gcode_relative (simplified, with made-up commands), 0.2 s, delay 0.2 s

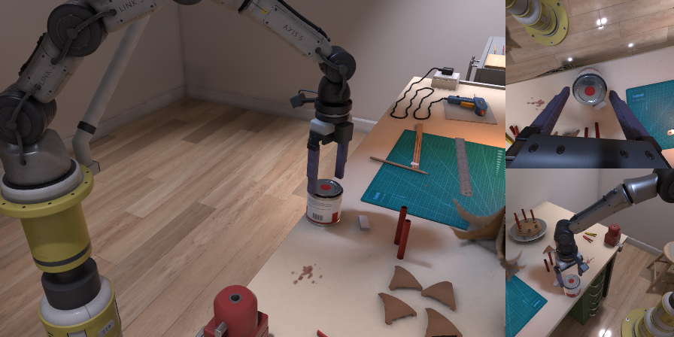R 440 326 93, 0 0 -100, 31 95 0, 77. Camera 684 -398 542, -44 75 -49, 87 50 -1

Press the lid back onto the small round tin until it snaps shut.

G91 G1 X0.0 Y0.0 Z0.0 A0.0 B0.0 C0.0 S49.7
